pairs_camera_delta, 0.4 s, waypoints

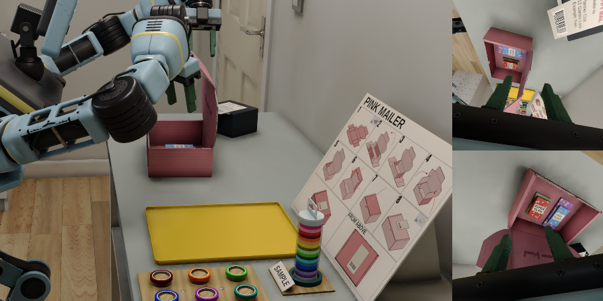R -105 -113 1556, 10 82 56, -73 -33 60, 56. L -68 -276 1836, 3 97 -22, 99 0 16, 51. Base. Camera 599, 5 -94 -33

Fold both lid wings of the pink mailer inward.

R: position x=+29 y=-11 z=-79 rotation rx=+7.0 ry=-21.8 rz=-11.3 | L: position x=+0 y=+2 z=+0 | base forward=+0 left=+0 turn_left=+0.0
